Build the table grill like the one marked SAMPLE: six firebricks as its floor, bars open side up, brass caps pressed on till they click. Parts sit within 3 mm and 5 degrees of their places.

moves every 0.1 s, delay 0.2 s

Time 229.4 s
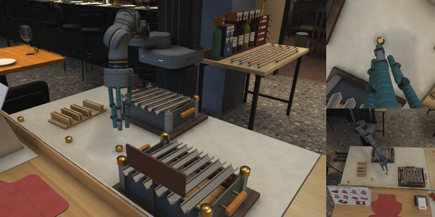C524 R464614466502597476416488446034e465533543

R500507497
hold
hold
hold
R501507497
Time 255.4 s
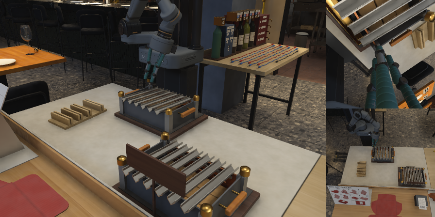C524 R486599560468595498459484410025e480496602

R500507500e501499496
R500507499e502502496
R500507499
R500507499
R500508499
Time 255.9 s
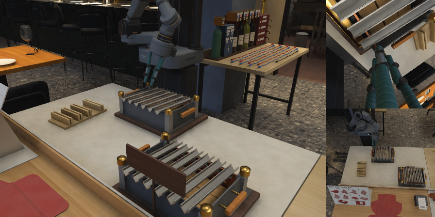C524 R485603560468595497459483410025e481497600

R500509498
hold
hold
R500507498
R500504498
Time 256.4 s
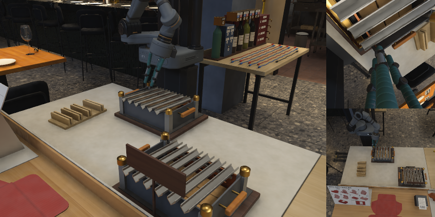C524 R485604560467594497459483410025e482497600

R500501498
R500499498
hold
R500498498
hold
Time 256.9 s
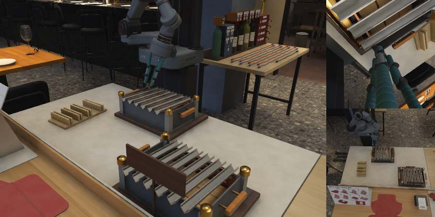C524 R485604560468595497459483410025e482497600

hold
R500500500500500500500
hold
hold
hold
R500500500500500500510
R500500500500500500506
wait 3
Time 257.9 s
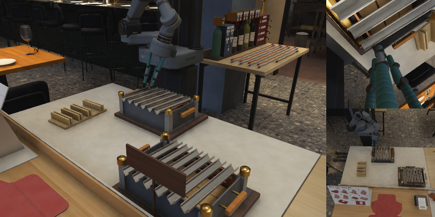C524 R485604560468595497459483410031e481497600

hold
hold
hold
R500500500499500500500
R500500501
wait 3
R502493499
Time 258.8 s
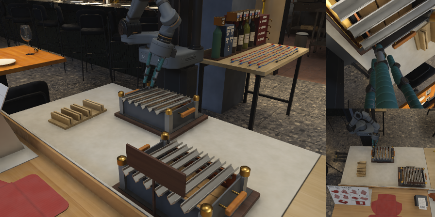C524 R485604561468595496459482411031e481497601

R504484499
R504476499
R503470500500500498533
R502461500501500492500
R501454501502500486500
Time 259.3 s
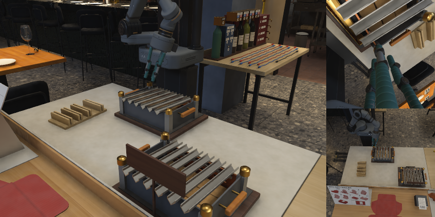C524 R487595560469595496459483411031e480494602

R501456500502500483500
R502463500503500484500
R502474500502500488500
R501485500501500492500
R500494500
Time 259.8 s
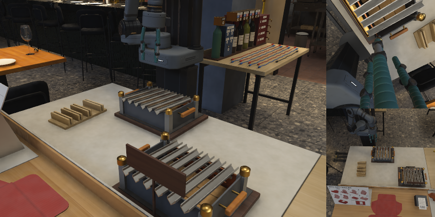C524 R488573561495600499457497410064e467486612

hold
hold
hold
hold
hold
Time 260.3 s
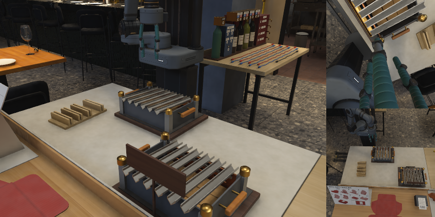C524 R488571561500600500456500410064e464485614

hold
hold
hold
hold
hold
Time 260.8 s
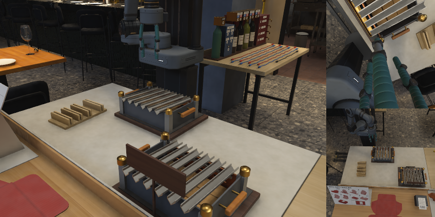C524 R488571561500600500456500410064e465485614

hold
